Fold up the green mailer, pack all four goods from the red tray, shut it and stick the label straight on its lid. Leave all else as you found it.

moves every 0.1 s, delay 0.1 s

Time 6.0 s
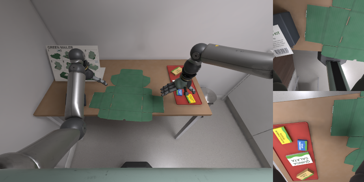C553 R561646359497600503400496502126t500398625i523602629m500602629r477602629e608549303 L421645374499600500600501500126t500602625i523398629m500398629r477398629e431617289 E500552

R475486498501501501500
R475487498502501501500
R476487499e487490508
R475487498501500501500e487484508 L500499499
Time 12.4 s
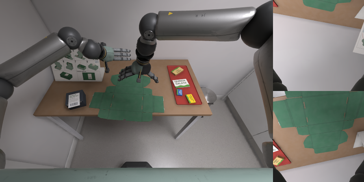C553 R500614357488598515401486508126t500398625i523602629m500602629r477602629e574526316 L462599393523570568403509524126t500602625i523398629m500398629r477398629e385558303 E500552

L489459472498534524500e494457497
L487462468497532522500e495461495
L486469466496530522500e497462494
L488484467497528522500e499466494
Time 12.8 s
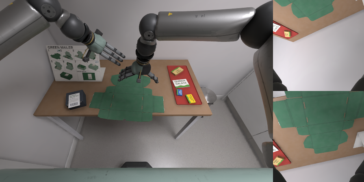C553 R500614357488598515401486508126t500398625i523602629m500602629r477602629e574527316 L457584381527581553429480567126t500602625i523398629m500398629r477398629e382541300 E500552

L492503473499525521500e501472495
L497519481500519517500e503481498
R501499499 L498527485500515514500e503487499
L497529486499513513500e503490500
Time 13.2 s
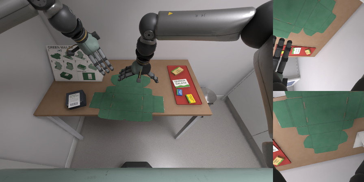C553 R500614358488598515401486508126t500398625i523602629m500602629r477602629e574526316 L453588370519588543463465586126t500602625i523398629m500398629r477398629e381531298 E500552

L494528486499511512500e503491500
L493526485499511511500e502491499
L492523485499510509500e501492498
L492521485498509508500e502493499
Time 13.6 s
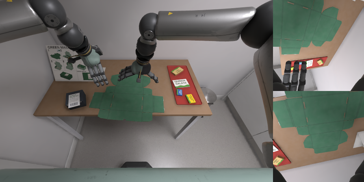C553 R500614357488598515401486508126t500398625i523602629m500602629r477602629e574526316 L450600364510591540485462591126t500602625i523398629m500398629r477398629e381527296 E500552

L492519486498508507500e501494499
L492517487498507506500e501495499
L492515488498506505500e501496499
L493512489499505504500e500496498
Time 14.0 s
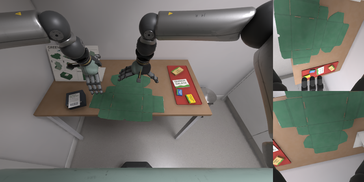C553 R500614358488598515401486508126t500398625i523602629m500602629r477602629e574526316 L446609359506593536500464593126t500602625i523398629m500398629r477398629e381525295 E500552

L494508491499503504500e501497500
L496506492499503503500e502498501
L498505494499502502500e502498501
L499502496
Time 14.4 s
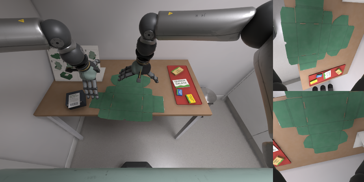C553 R500614358488598515401486508126t500398625i523602629m500602629r477602629e574526316 L443613356503594535507465594126t500602625i523398629m500398629r477398629e381523294 E500552

hold
hold
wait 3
L502498498
hold
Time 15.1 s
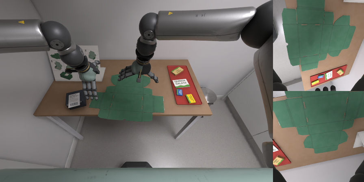C553 R500614358488598515401486508126t500398625i523602629m500602629r477602629e574526316 L443613355503594534507466594126t500602625i523398629m500398629r477398629e381523294 E500552

hold
hold
R501501499 L501501499
R501505499e499506500 L501505499e502506502
R501511498e499512500 L501511499e501512501
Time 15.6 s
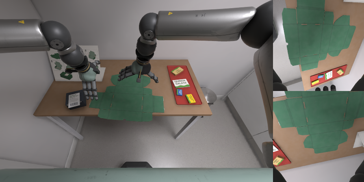C553 R500614358488598515401486508126t500398625i523602629m500602629r477602629e574527316 L443613355503594534507466594126t500602625i523398629m500398629r477398629e381524295 E500552

R501517498e499519500 L501516498e501519501
R501521499e499523501 L501521499e501522502
R501527499e499526502 L500527499e501525503
R501522499e499522501 L501522499e501522502
